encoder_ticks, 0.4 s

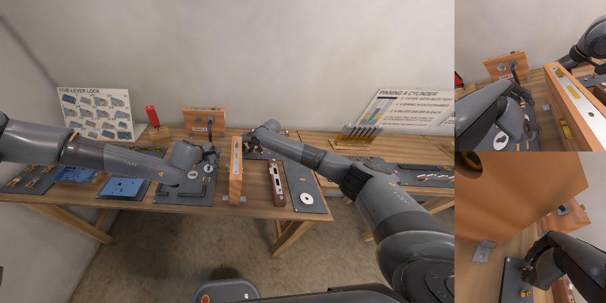R joints 53 43 -60 76 65 -42 -16, 712 -156 36, 17 -14 -98, 61 79 0, 16, tips 17 30 123, 25 63 125, 6 62 125, -13 40 66. L joints 95 57 -117 121 23 -41 135, 554 9 130, 4 -39 -92, -100 -6 -2, 25, tips 16 -18 123, 26 -75 125, 6 -44 74, -13 -40 67. Torso joints 705. Base. Camera 132 -6 613, 70 -5 -71, -7 -100 0
2647,2540,1368,2910,2789,1569,1871,16,17,30,123,25,63,125,6,62,125,-13,40,66,3131,2700,715,3420,2311,1581,3589,25,16,-18,123,26,-75,125,6,-44,74,-13,-40,67,705,0,0,2048

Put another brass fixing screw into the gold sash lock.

2645,2535,1366,2901,2789,1575,1866,16,17,30,123,25,63,125,6,63,125,-13,40,66,3131,2700,715,3420,2311,1581,3589,26,17,-18,123,26,-75,125,6,-44,75,-13,-40,67,705,0,0,2048
